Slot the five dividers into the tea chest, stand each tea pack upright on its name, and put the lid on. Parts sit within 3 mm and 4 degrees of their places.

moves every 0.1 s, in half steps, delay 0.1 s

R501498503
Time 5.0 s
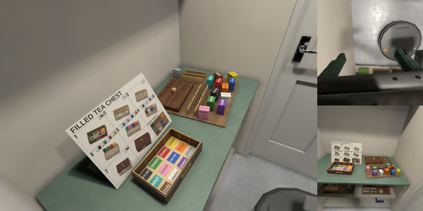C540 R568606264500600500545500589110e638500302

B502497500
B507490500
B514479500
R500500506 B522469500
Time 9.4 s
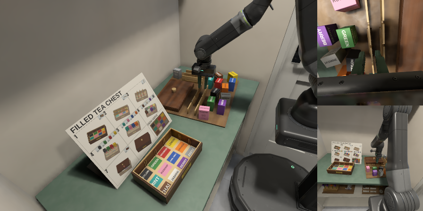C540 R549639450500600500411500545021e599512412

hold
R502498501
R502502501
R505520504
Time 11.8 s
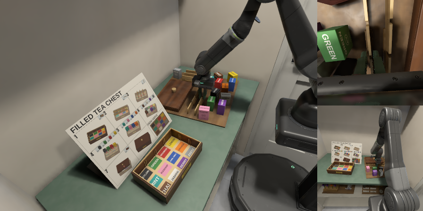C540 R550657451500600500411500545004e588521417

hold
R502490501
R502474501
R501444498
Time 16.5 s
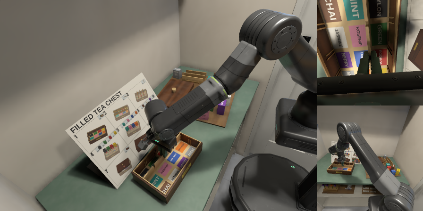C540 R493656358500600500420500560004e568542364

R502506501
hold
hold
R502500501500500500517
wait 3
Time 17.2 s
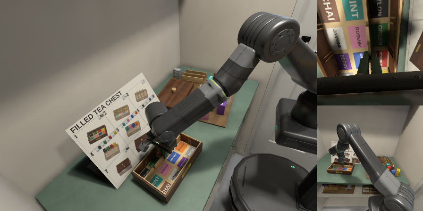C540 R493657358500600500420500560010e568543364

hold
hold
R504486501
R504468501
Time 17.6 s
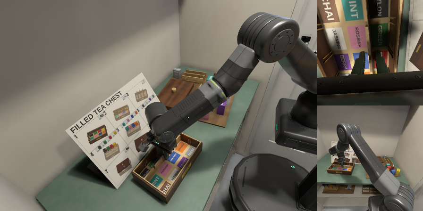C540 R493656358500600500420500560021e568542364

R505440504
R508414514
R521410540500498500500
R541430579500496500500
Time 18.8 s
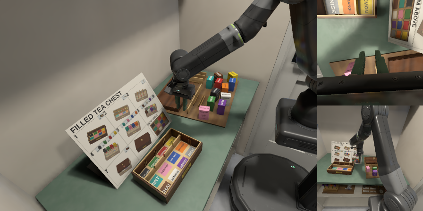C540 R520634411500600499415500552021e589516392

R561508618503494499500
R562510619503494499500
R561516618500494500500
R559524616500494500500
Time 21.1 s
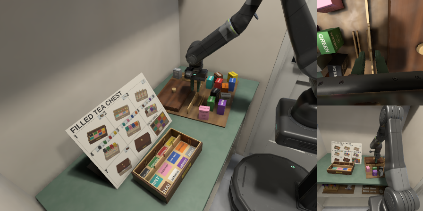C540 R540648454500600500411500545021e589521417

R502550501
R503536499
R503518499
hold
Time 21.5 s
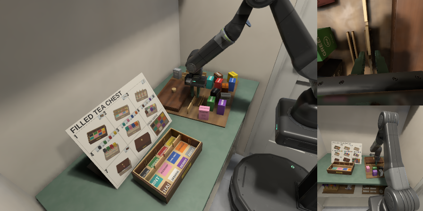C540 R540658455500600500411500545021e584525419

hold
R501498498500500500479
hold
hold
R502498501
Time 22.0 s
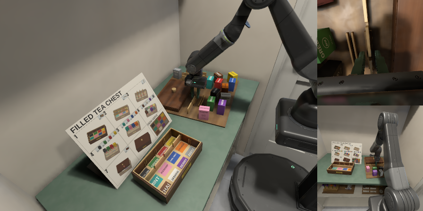C540 R540658455500600500411500545021e584525419

hold
hold
R503496499
R503482499
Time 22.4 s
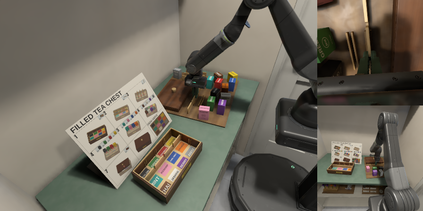C540 R540658455500600500411500545004e584525419

R501460498
R501426498
R500400496
R491400471500502500500
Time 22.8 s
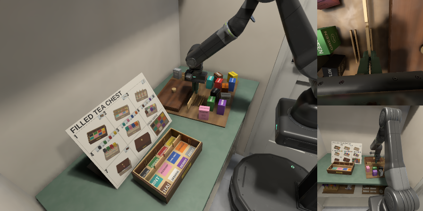C540 R540644455500600500411500545004e592518415

R480418439501504498500
R468444407501504498500
R461466385500504500500
R459482376500506500500
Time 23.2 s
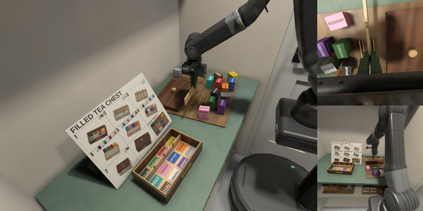C540 R534631437500600501412500548004e597512404

R457490373500506500500
R457496373500506500500
R457500373500506500500
R457504375500506500500
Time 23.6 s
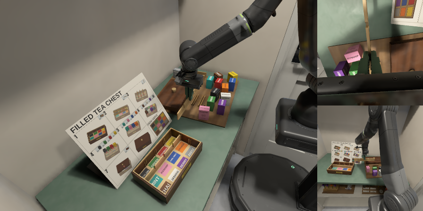C540 R524630410501600502414500552004e594513391

R459506376498506499500
R459508376498506499500
R459510376500506500500
R459516376500506500500
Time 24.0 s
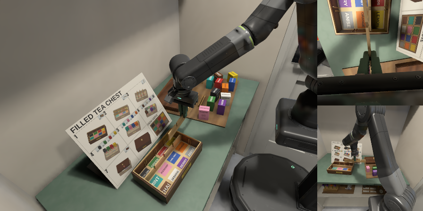C540 R515631383502600502417500556004e588517378

R458520378500506500500
R459524380500506500500
R463528388500506500500
R474530416
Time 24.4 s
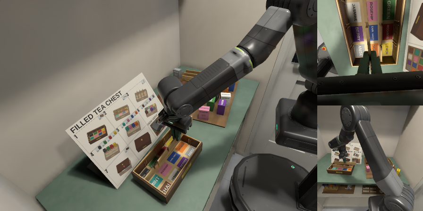C540 R506637357503600503420500559004e581527364

R485528449499502502500
R494516481
R500504496
hold
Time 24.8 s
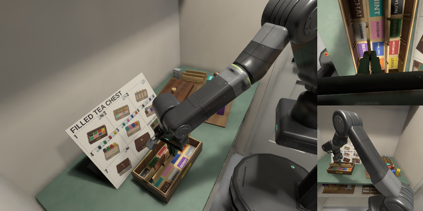C540 R503641350502600503420500560004e578531360

hold
hold
R503498503
R505498504
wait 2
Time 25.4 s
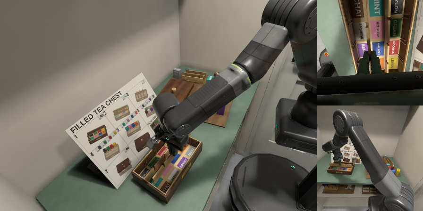C540 R504641350502600503420500560004e579531361

hold
R502508501
R502518501
R499514497
R498504495
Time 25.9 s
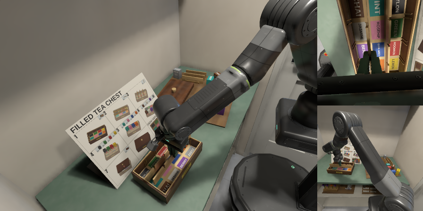C540 R503644350502600503420500560004e577532360

R499504497497500503500
R502512501494500504500
R503522503
R504528501497500501500
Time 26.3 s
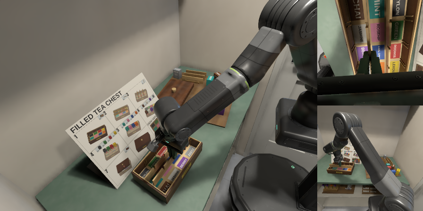C540 R503647350500600500420500560004e577533360

R504534501
R504538501
R504538501
R504532501
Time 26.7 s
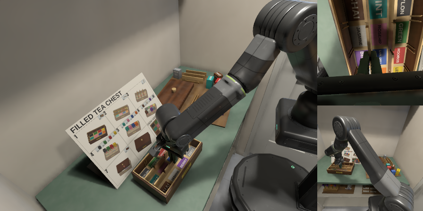C540 R503655350500600500420500560004e574537359

R504518501
hold
hold
R502500501500500500517
hold
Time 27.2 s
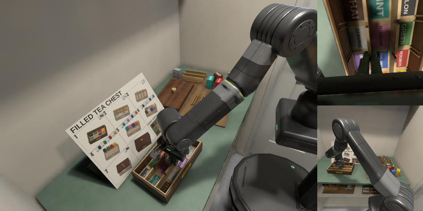C540 R503657350500600500420500560004e573538359

hold
hold
hold
hold
R502488501
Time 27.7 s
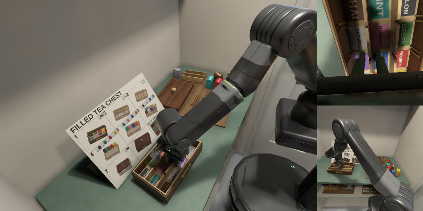C540 R503658350500600500420500560021e573538359

R502472501
R503448503
R502424505
R509418527500506500500
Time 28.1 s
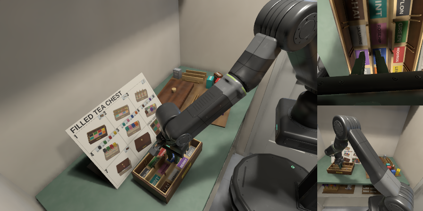C540 R503648350500600500420500560021e577533361

R519432563500516500500
R528452596500524500500
R531468612500530500500
R533478617500532500500
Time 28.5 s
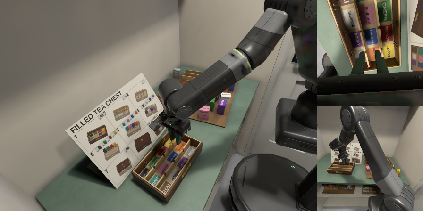C540 R508637368500600500431500572021e583523371

R535484620500530500500
R535486620500530500500
R535490620501532498500
R535492620503532499500
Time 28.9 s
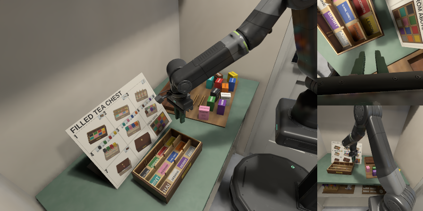C540 R515634394500600499449501586021e587518384

R534494621502530501500
R534494621500530500500
R536498620501530498500
R535498620503530499500
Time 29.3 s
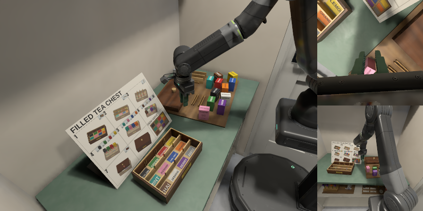C540 R522633420500600499470501595021e590516396

R533500619502532501500
R535500620502532501500
R535502620500530500500
R533504619500530500500
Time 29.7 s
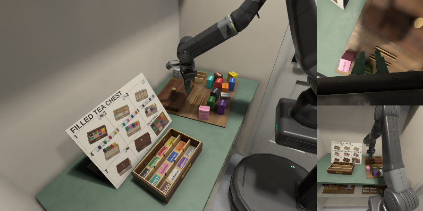C540 R529634445500600499493501600021e591517409

R533506619502532501500
R535506620503532499500
R535506618501530498500
R533510617500530500500
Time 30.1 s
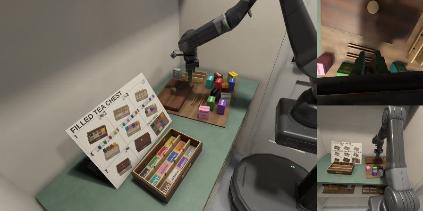C540 R536635471501600499516501599021e592521423

R533512619502530501500
R533516617502530501500
R533520612502530501500
R527522593500524500500
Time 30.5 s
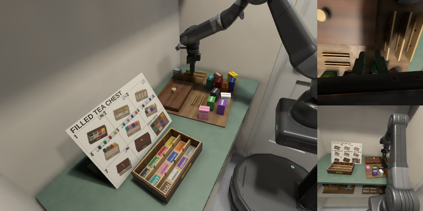C540 R543639496500600499538500592021e592528438

R518522562500516500500
R510516531502510501500
hold
hold
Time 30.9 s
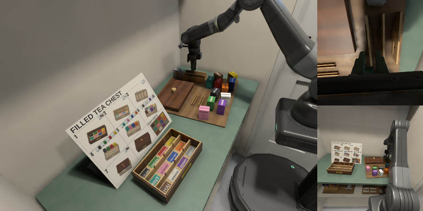C540 R545643505500600499546501589021e592532444

hold
hold
R501500498
hold
R500500496
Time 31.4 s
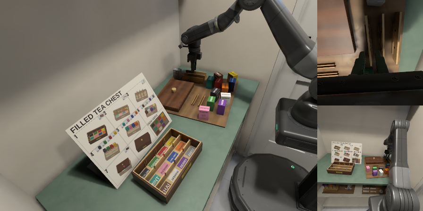C540 R545643505500600500546500589021e592532443

hold
R500498496
hold
hold
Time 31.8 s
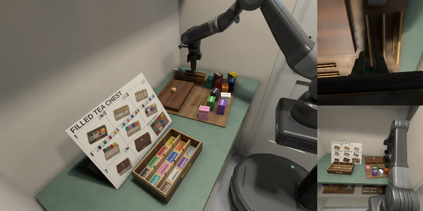C540 R545643505500600500545500589021e592532443

R496516499
R494536500
R496554499
R501556498
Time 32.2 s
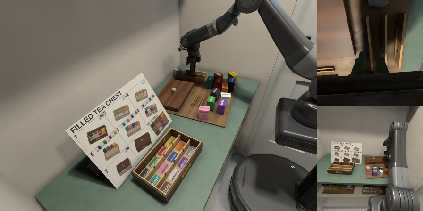C540 R544650505500600500545500589021e589536445

R503548497
R501534498
R501518498
hold
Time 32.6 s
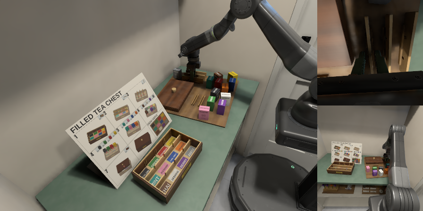C540 R544658505500600500545500589021e587540447

hold
hold
hold
R501496498
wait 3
